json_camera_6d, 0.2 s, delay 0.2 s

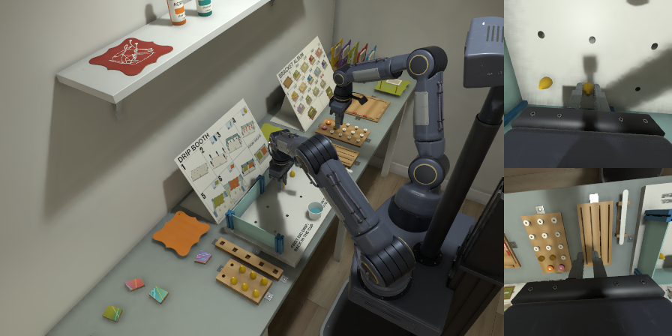R 357 -182 1553, 6 72 69, -55 60 -58, 16. L 117 64 1472, 7 72 69, -54 61 -58, 20. Base. Camera 1097, -6 -72 -69
{"right": {"position": [0.357, -0.182, 1.553], "rotation": [0.834, 0.343, -0.432, -0.548, 0.600, -0.583], "gripper": 0.016}, "left": {"position": [0.117, 0.064, 1.472], "rotation": [0.836, 0.338, -0.433, -0.545, 0.606, -0.579], "gripper": 0.020}, "base": [0.000, 0.000, 0.000]}

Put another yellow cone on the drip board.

{"right": {"position": [0.357, -0.182, 1.553], "rotation": [0.834, 0.343, -0.432, -0.548, 0.600, -0.583], "gripper": 0.016}, "left": {"position": [0.118, 0.073, 1.481], "rotation": [0.836, 0.339, -0.432, -0.545, 0.603, -0.582], "gripper": 0.000}, "base": [0.000, 0.000, 0.000]}
